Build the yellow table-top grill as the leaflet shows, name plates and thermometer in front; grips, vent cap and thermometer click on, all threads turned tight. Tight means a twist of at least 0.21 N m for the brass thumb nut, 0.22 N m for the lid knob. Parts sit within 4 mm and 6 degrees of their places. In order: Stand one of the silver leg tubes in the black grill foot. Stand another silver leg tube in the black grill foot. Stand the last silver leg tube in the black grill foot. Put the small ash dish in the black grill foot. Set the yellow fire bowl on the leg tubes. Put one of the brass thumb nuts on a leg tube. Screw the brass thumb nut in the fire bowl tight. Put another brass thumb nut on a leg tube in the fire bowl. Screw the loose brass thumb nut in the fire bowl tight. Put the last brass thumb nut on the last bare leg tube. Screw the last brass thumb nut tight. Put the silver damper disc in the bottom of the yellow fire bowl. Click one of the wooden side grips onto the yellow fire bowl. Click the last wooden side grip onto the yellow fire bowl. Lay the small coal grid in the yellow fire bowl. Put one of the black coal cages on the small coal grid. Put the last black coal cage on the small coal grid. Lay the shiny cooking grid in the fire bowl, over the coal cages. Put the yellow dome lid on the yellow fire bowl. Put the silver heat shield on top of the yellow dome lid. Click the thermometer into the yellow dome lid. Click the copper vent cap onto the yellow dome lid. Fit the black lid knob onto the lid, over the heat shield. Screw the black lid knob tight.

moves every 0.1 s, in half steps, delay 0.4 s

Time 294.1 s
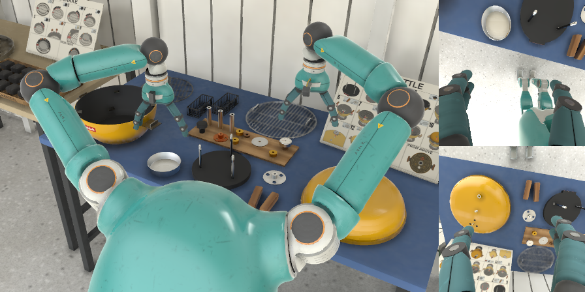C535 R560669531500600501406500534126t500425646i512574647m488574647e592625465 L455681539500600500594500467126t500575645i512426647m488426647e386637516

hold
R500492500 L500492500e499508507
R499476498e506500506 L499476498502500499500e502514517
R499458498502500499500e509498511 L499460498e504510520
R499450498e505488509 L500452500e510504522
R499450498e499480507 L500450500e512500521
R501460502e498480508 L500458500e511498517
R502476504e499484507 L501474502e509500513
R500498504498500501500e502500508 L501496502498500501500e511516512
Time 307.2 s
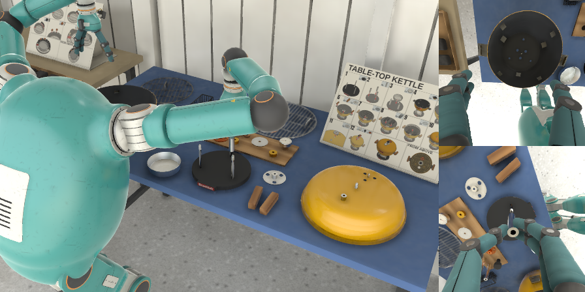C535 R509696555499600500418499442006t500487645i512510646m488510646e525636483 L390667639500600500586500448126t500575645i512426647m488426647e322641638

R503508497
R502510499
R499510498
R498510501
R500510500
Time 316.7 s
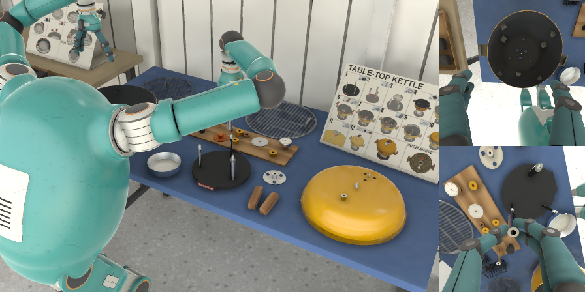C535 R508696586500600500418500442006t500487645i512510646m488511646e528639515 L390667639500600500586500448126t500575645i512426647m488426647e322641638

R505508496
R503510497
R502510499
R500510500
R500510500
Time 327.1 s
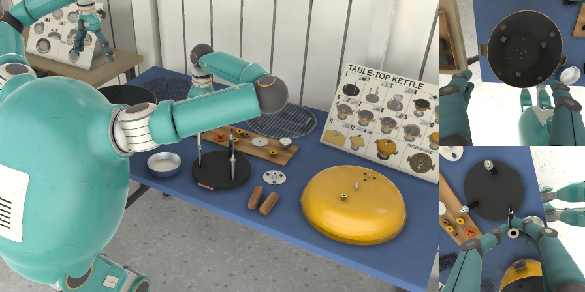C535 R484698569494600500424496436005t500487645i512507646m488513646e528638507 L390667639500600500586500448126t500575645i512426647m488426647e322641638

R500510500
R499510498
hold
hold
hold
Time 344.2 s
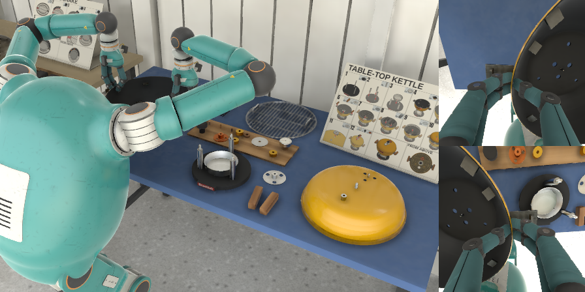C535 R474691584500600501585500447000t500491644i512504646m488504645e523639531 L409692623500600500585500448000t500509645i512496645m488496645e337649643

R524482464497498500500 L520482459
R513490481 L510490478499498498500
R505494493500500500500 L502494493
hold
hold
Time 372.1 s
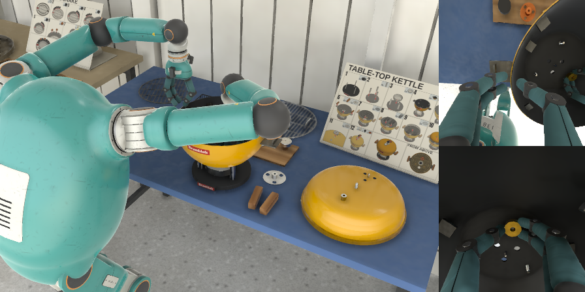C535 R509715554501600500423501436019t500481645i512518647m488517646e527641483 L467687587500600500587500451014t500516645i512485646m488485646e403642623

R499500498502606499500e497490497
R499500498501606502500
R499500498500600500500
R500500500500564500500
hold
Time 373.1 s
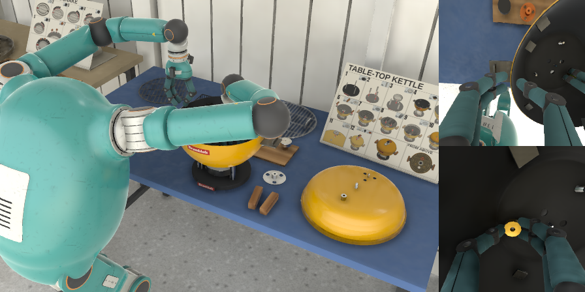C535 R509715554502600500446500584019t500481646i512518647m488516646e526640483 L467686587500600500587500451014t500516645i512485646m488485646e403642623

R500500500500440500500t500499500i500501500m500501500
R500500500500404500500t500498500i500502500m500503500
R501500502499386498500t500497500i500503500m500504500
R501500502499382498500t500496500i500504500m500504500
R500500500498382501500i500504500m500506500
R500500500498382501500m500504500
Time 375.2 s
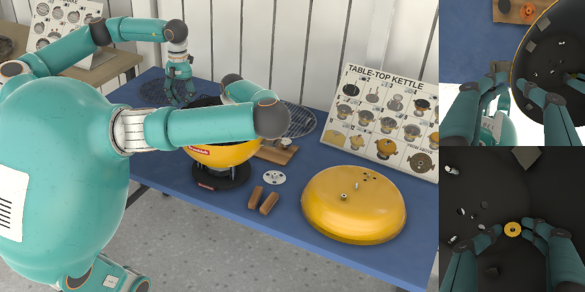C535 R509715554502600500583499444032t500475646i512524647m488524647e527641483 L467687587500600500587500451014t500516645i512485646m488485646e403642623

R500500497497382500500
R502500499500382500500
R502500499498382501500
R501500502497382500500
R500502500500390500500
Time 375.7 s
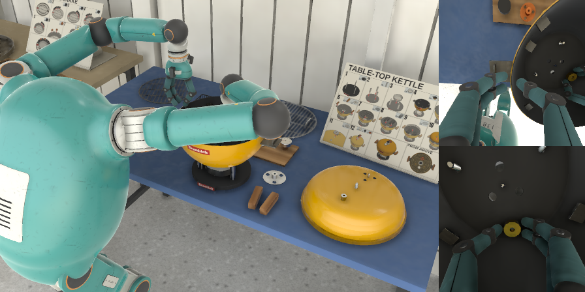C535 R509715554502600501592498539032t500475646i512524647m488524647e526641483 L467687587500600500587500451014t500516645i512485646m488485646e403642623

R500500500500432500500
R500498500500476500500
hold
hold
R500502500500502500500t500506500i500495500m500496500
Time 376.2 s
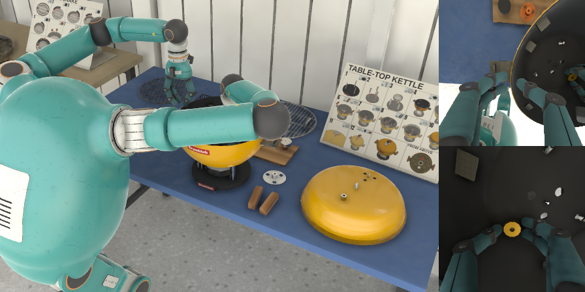C535 R509715554502600501497499600032t500475646i512524647m488524647e527641483 L467687587500600500587500451014t500516645i512485646m488485646e403642623

R500502500500504500500i500494500m500495500
R500500500500508500500t500507500i500494500m500495500
R500500500500510500500t500502499i500494500m500495500
R500500500500518500500t500501499i500499500m500495500
R500500500500534500500m500495500
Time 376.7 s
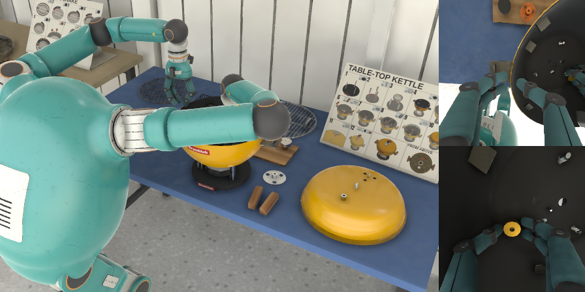C535 R509715554502600501487499599030t500476646i512523647m488523647e527641483 L467687587500600500587500451014t500516645i512485646m488485646e403642623

R500500500500564500500t500503499i500497499m500499500
R498500501500592500500t500508497i500492497m500496498e500494503
R498500501502604499500t500513496i500489497m500493497
R498500501502606499500t500513495i500489496m500492496
R498500501503608500500t500515495i500489496m500491497
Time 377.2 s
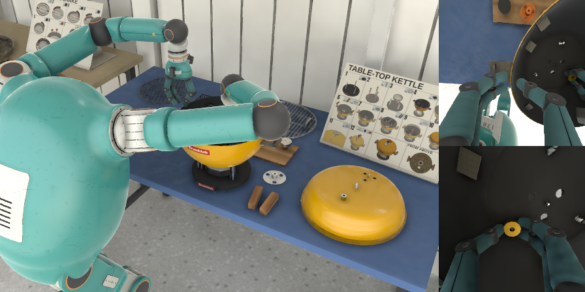C535 R509715554502600501510499600022t500479646i512519647m488517647e527641483 L467687587500600500587500451014t500516645i512485646m488485646e403642623

R498498501501608502500t500516494i500487496m500490497
R498498501500608500500
R500500503502606499500i500486495m500489496
R500500503502606499500
R500498503502608499500
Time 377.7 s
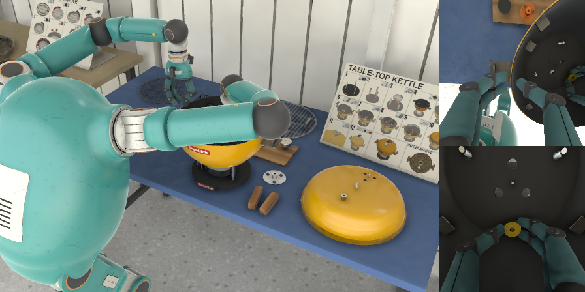C535 R509715553502600501588498547019t500481646i512518647m488516646e527641483 L467687587500600500587500451014t500516645i512485646m488485646e403642623

R500498503500608500500e500492503
R501500502501608502500
R501498502503608500500
R501498502502608499500
R503500503500608500500
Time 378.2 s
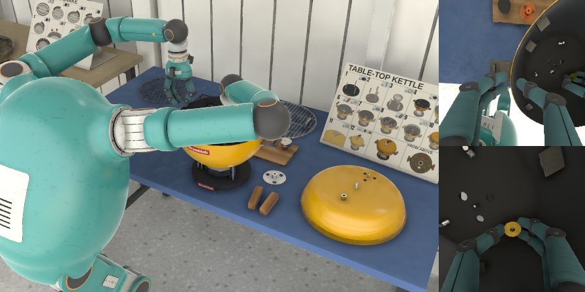C535 R509715554502600500587498450019t500481645i512518647m488516646e527641483 L467687587500600500587500451014t500516645i512485646m488485646e403642623

R501500502500608500500
R503498500502608499500
R503498500502606499500
R503500500500608500500
R503500500500608500500
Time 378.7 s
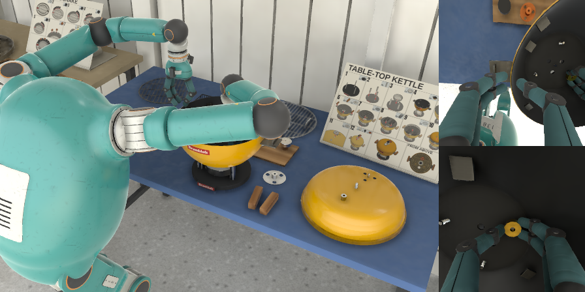C535 R509715554501600500503500400019t500481645i512518647m488516646e527641483 L467687587500600500587500451014t500516645i512485646m488485646e403642623

R502498499502608499500
R502498499502608499500
R502500499502606499500
R502500499500608500500e498492501
R500498500500608500500
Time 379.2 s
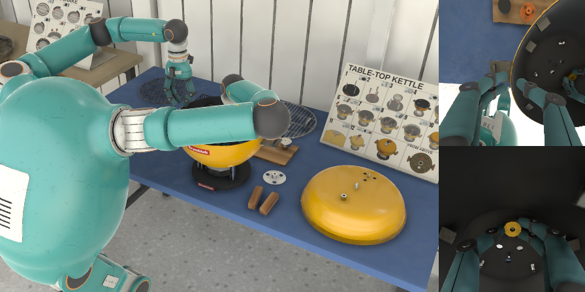C535 R509715554502600500417502444019t500481645i512518647m488516646e527641483 L467687587500600500587500451014t500516645i512485646m488485646e403642623

R500498500502608499500
R499500498502608499500
R499500498502600499500
R499498498500562500500
R500498500500522500500
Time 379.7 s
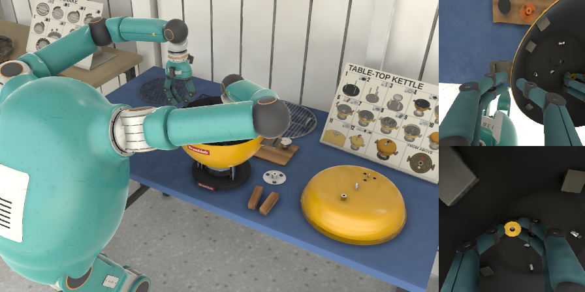C535 R509715554502600500409502541019t500481646i512518647m488516646e527640483 L467687587500600500587500451014t500516645i512485646m488485646e403642623

hold
hold
hold
hold
hold
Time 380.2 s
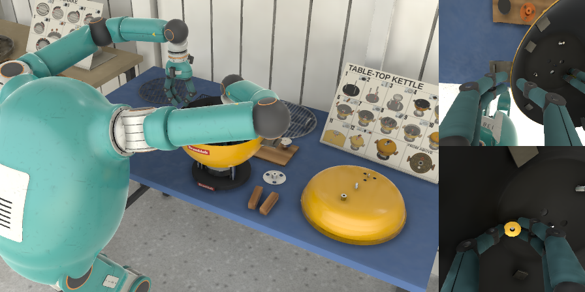C535 R509715554502600500447501585019t500481646i512518647m488516646e527640483 L467687587500600500587500451014t500516645i512485646m488485646e403642623

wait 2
R498498501500492500500t500508497i500493498m500495498
R498498501500478500500t500501500i500499500m500499500
R500498500500440500500t500499500i500502500m500502500
R500498500498402501500t500498500i500503500m500503500
R500498500498386501500t500497500i500503500m500504500
R501500502498384501500t500495500i500505500m500506500
R501500502499382498500t500496499m500506500
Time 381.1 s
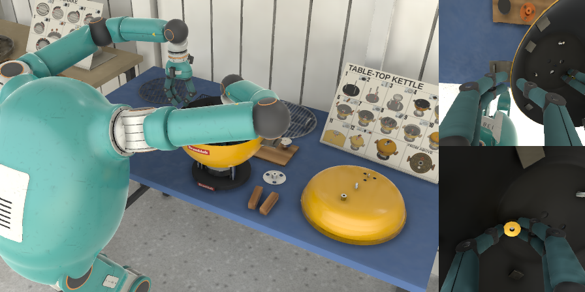C535 R509715554502600501436501577021t500479646i512518647m488516647e527640483 L467687587500600500587500451014t500516645i512485646m488485646e403642623

R498500501499382498500t500498499i500502499m500504500e500496503
R498500501498382501500
R500500503498382501500t500501500
R500500500500382500500
R499500498500382500500
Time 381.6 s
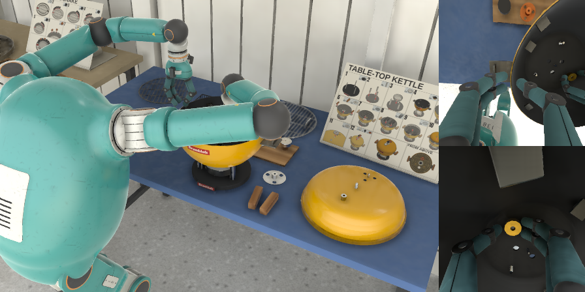C535 R510715554502600500402502480032t500474646i512524647m488523647e527641483 L467687587500600500587500451014t500516645i512485646m488485646e403642623

R497500500500382500500
R498500501497382500500
R500500500497382500500
R500500500500382500500e499496498
R499500498500382500500
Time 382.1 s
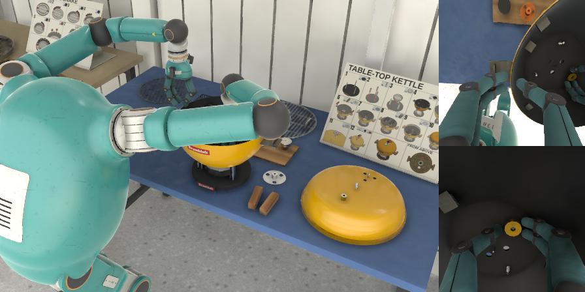C535 R509715554502600501475501403032t500475645i512524646m488524647e527641483 L467687587500600500587500451014t500516645i512485646m488485646e403642623

R499500498500382500500
R499502498498382501500
R500500500498382501500
R500500500498382501500
R500500500500382500500e499494498
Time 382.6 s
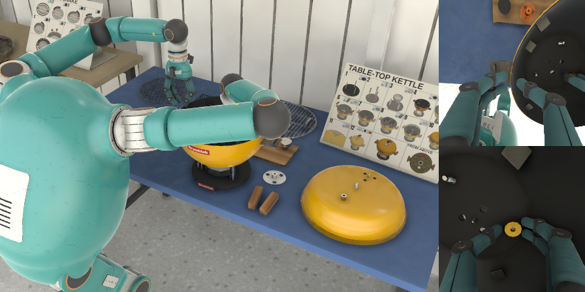C535 R509715554502600501576499435032t500475645i512524646m488524647e527641483 L467686587500600500587500451014t500516645i512485646m488485646e403642623

R500500497500382500500
R502498499500382500500
R502500499497382500500
R502500499499382498500
R500500500500382500500
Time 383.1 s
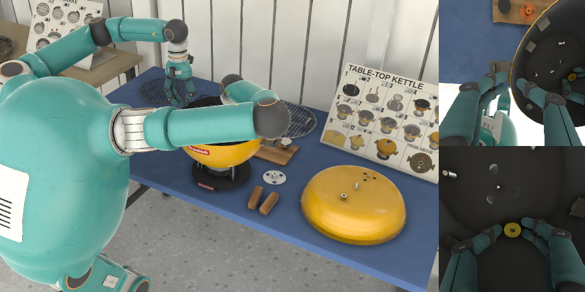C535 R509715554502600501592498540032t500475645i512524646m488524647e527641483 L467686587500600500587500451014t500516645i512485646m488485646e403642623

R500500500498390501500
R500500500498430501500
hold
hold
hold
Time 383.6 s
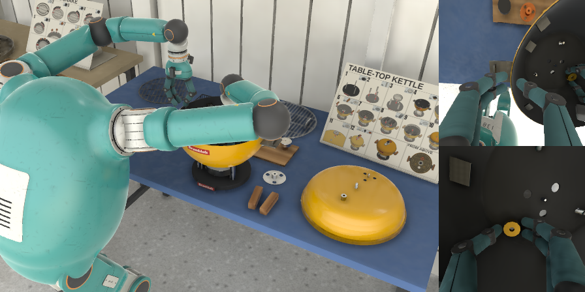C535 R509715554502600501506499600032t500475645i512524646m488524647e527641483 L467687587500600500587500451014t500516645i512485646m488485646e403642623

Rt500505500i500495500m500495500
R500500500500504500500
R500500500500508500500t500505500i500495500m500495500
R500500500500510500500t500500501i500495500m500495500
R500500500500518500500t500499500i500495500m500495500
R500500500502532499500i500495500m500495500
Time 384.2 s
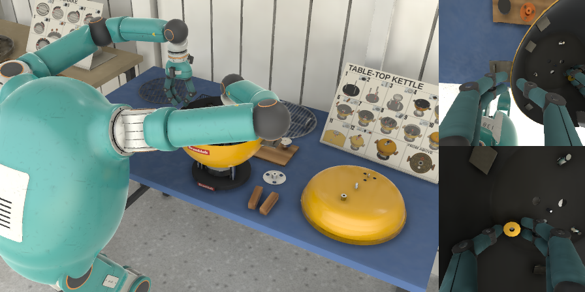C535 R509715554501600501486500599027t500477645i512522647m488522647e527641483 L467687587500600500587500451014t500516645i512485646m488485646e403642623

R500500500502564499500t500505498i500498499m500498499e497492503
R500500500500592500500t500512497i500496498m500495498
R500500500500604500500t500517494i500492496m500491496
R500500500500608500500t500514495
R500500500502608499500t500511496i500492497m500492497
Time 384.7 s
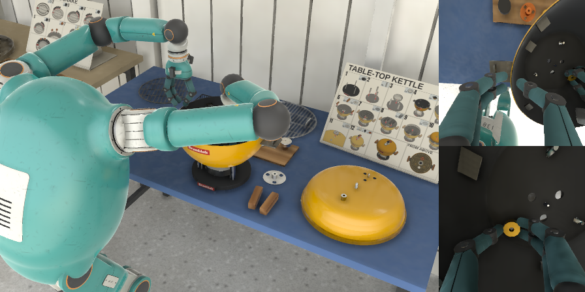C535 R509715554502600501508499600022t500478646i512516647m488517647e527641483 L467687587500600500587500451014t500516645i512485646m488485646e403642623

R500500500502608499500i500493497
R500500500500608500500t500512496i500492498m500491497
R500500503501608502500t500511496
R500500503503608500500t500512495i500491497
R500500500502608499500t500511496i500492497
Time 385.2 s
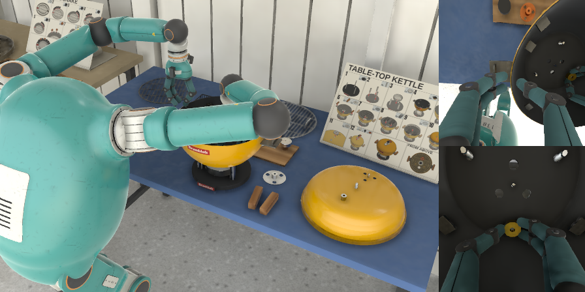C535 R509715554502600501588498548019t500481645i512516646m488517646e527641483 L467686587500600500587500451014t500516645i512485646m488485646e403642623

R500500500500608500500t500512496i500491497
R498500501500608500500t500514495i500490496m500489496e500494503
R498500501502608499500t500512496i500491497m500490497
R500500500502606499500t500513495i500490496m500489496
R500500500501606502500t500514495i500489496m500488496
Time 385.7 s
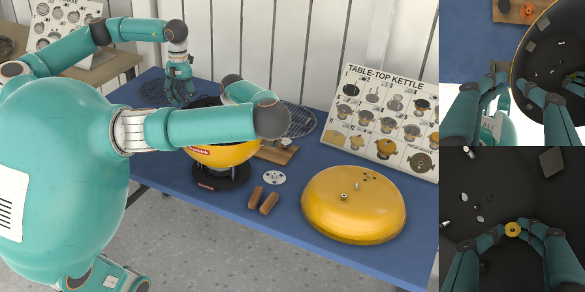C535 R509715554502600501587499451019t500481645i512516646m488517646e527641483 L467687587500600500587500451014t500516645i512485646m488485646e403642623

R500500500501608502500
R500500500502608499500t500512495i500490496m500489496
R498500501502608499500t500514495i500489496m500488496
R498500501500608500500t500511496i500491497m500490497
R498500501501608502500t500513495i500489496m500489496
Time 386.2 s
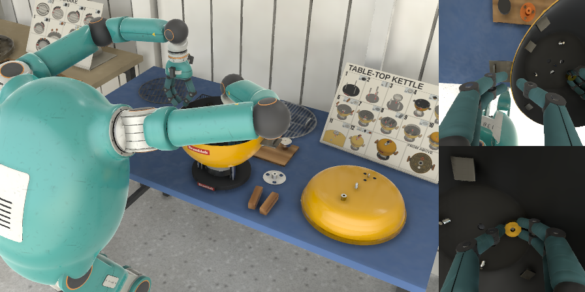C535 R509715554502600501514500401018t500482645i512517646m488517647e527641483 L467687587500600500587500451014t500516645i512485646m488485646e403642623

R498500501503608500500m500488496
R498500501502608499500
R500500503500608500500e500492503
R500500503500608500500
R500500503502606499500
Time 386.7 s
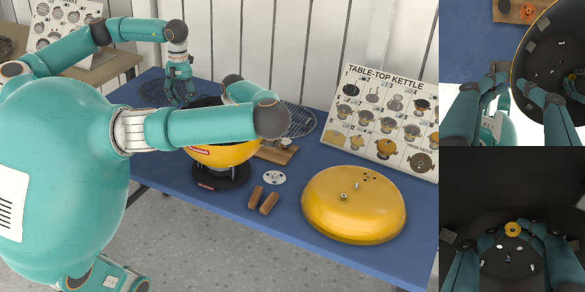C535 R510715554502600500417502444018t500481645i512516646m488517646e527641483 L467687587500600500587500451014t500516645i512485646m488485646e403642623

R500500503502606499500
R501500502503608500500
R501500502502602499500
R501500502502564499500
hold
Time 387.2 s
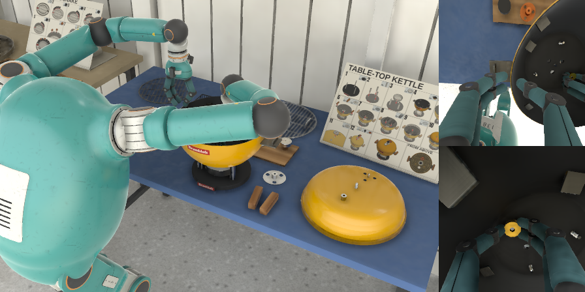C535 R509715554502600500409502541018t500481645i512516646m488516646e527640483 L467687587500600500587500451014t500516645i512485646m488485646e403642623

hold
R501500502500500500500
hold
R501500502500498500500t500511496i500492497m500492497
R501500502500492500500t500504499i500497499m500497499
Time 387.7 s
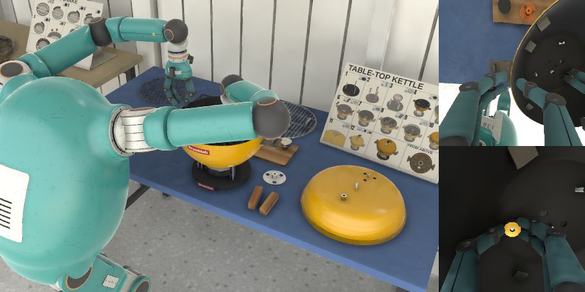C535 R509715553502600501447500585018t500481645i512516646m488516646e526640483 L467687587500600500587500451014t500516645i512485646m488485646e403642623

R501500502500478500500t500499500i500501500m500501500
R503500503500440500500t500498500i500502500m500502500
R501500502500402500500t500497500i500503500m500503500
R500500500497386500500t500496500i500504500m500505500
R500500500497382500500t500496499i500505500m500505500
R501500502500382500500t500498500m500504500
R500500503500382500500e498492501
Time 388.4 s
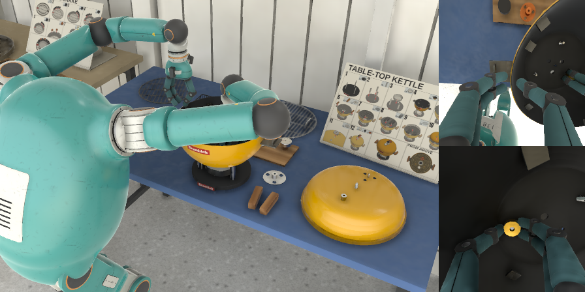C535 R509715554502600501429501571022t500479646i512518646m488518646e526641483 L467687587500600500587500451014t500516645i512485646m488485646e403642623

R498500501498382501500
R498500501500382500500
R500502500499382498500
R500500500499382498500
R498500501498382501500
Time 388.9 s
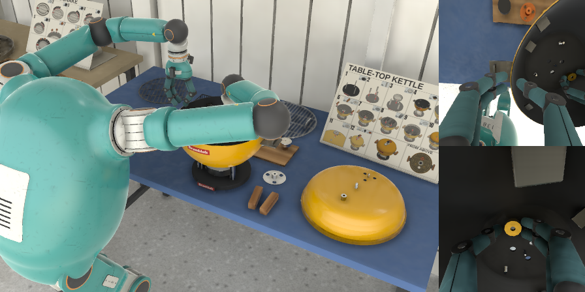C535 R510715554502600501405502469032t500474646i512523646m488523647e527640483 L467687587500600500587500451014t500516645i512485646m488485646e403642623

R499500498498382501500
R499500498500382500500
R499500498500382500500
R500500500497382500500
R500500500497382500500
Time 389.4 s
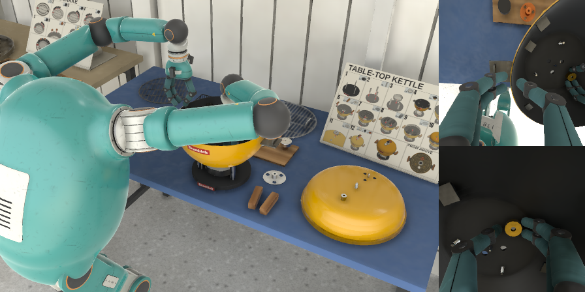C535 R509715554502600501486501401032t500475646i512524646m488524647e527641484 L467687587500600500587500451014t500516645i512485646m488485646e403642623

R499500498500382500500e497492497
R499500498500382500500
R500498500500382500500
R500500500498382501500
R502500499498382501500
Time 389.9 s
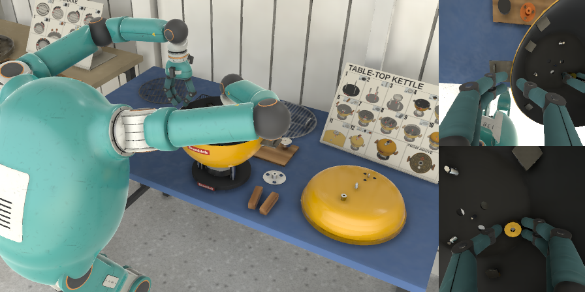C535 R509715554502600500583498444032t500475646i512524646m488524647e527642484 L467687587500600500587500451014t500516645i512485646m488485646e403642623

R500500497498382501500
R502500499499382498500
R500500500499382498500
R500500500498380501500
R500500500498390501500
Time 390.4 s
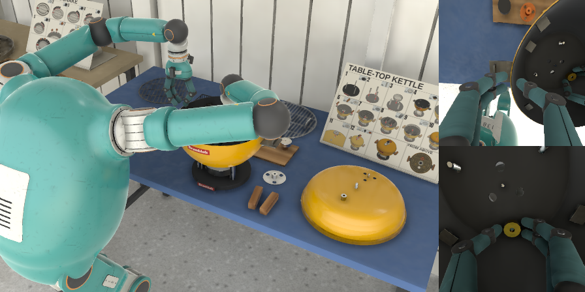C535 R509715554502600501587498550032t500475646i512524646m488524647e527641483 L467687587500600500587500451014t500516645i512485646m488485646e403642623

R502500499500432500500e497492503
R500500500500476500500
hold
hold
hold
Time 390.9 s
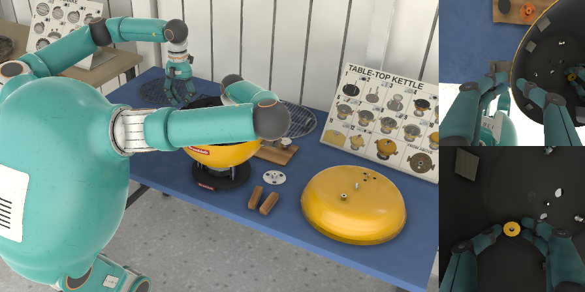C535 R509715554502600501496500600032t500475646i512524646m488524647e527641483 L467687587500600500587500451014t500516645i512485646m488485646e403642623

hold
R500502500
hold
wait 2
R500500500500502500500t500506500i500495500m500495500
R500500500500504500500
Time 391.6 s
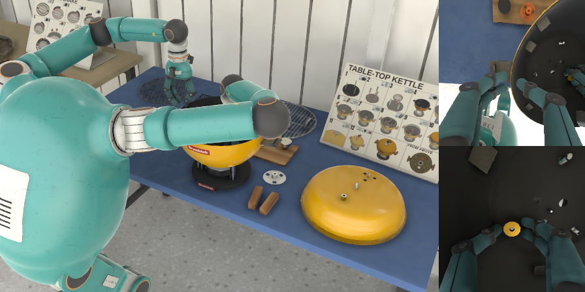C535 R509715554502600501485500599032t500475646i512524646m488524647e526640483 L467687587500600500587500451014t500516645i512485646m488485646e403642623

R500500500500506500500t500506500m500495500
R500500500500510500500t500501499i500495500m500495500
R500500500500518500500m500495500
R500500500500532500500i500495500m500500499
R500500500500564500500t500506498i500497499m500496498
R500500500500594500500t500516495i500491497m500489496
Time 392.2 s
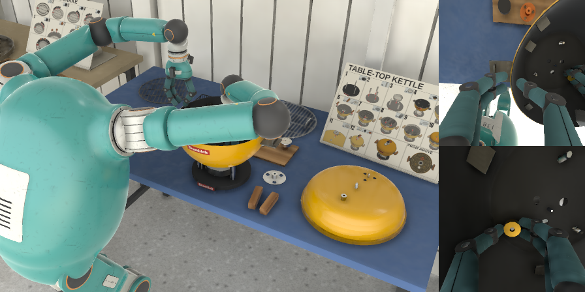C535 R509715554502600501488500599023t500479646i512520646m488519647e527640483 L467687587500600500587500451014t500516645i512485646m488485646e403642623

R500500500502606499500t500520492i500488495m500485495
R500500500502610499500
R501500502502610499500t500520491i500486494m500484494
R501500502500610500500t500521490i500484493m500483493
R501500502503610500500t500524489i500483492m500481492
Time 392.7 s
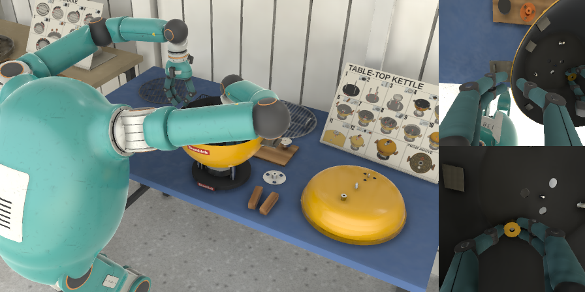C535 R509715554502600500535499594019t500481645i512516646m488517646e527641483 L467687587500600500587500451014t500516645i512485646m488485646e403642623

R500500500502610499500t500524488i500482492
R501500502500610500500
R501500502500606500500
R500498500502586499500e498494501
R500498500502566499500
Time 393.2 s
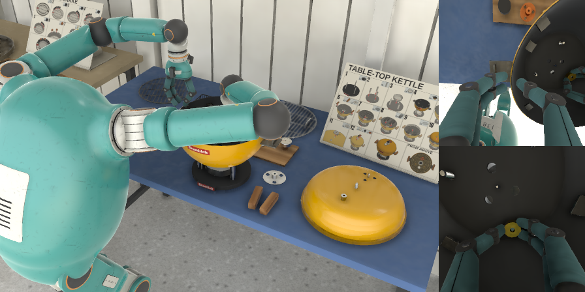C535 R509715554502600501599498517017t500482645i512515646m488516646e527641483 L467687587500600500587500451014t500516645i512485646m488485646e403642623

R500500500503556500500
R500498500500552500500
R500498500500552500500
R498500501500554500500
R500498500500552500500
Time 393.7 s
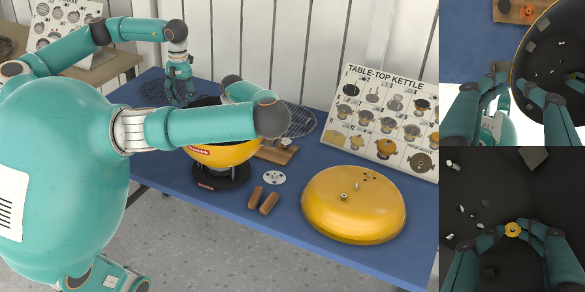C535 R509715554502600500577499436017t500482644i512515646m488516646e527641484 L467686587500600500587500451014t500516645i512485646m488485646e403642623

R500498500500552500500
R500498500502554499500
R498498501502552499500
R498498501503552500500
R500500500501552502500
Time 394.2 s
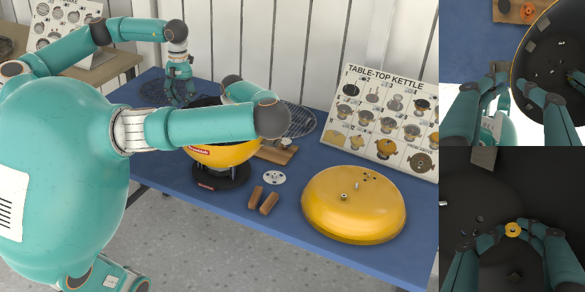C535 R509716554502600500537499407017t500482644i512515646m488516646e527641484 L467687587500600500587500451014t500516645i512485646m488485646e403642623

R500498500500552500500
R498498501500554500500
R498500501502554499500
R498498501502552499500
R498498501500552500500e498492501
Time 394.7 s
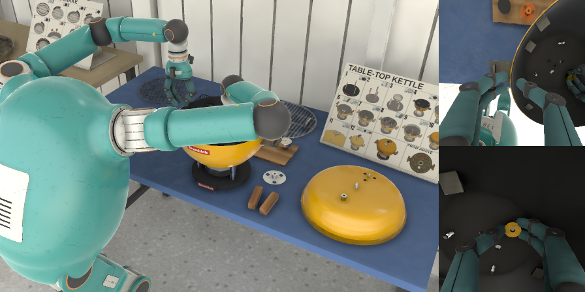C535 R509716554502600501487501401017t500482644i512515646m488517646e527641483 L467687587500600500587500451014t500516645i512485646m488485646e403642623

R500500503500554500500
R498498501502554499500
R498498501503550500500
R500498503501538502500
R500498503500526500500
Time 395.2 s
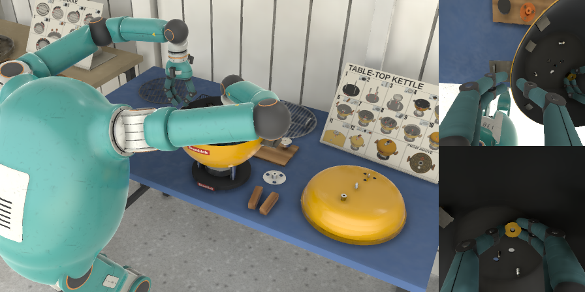C535 R509716554502600500442501419017t500482644i512515646m488517646e527641484 L467687587500600500587500451014t500516645i512485646m488485646e403642623

R500498503502520499500
R500500500500494500500
hold
hold
R500500500500502500500
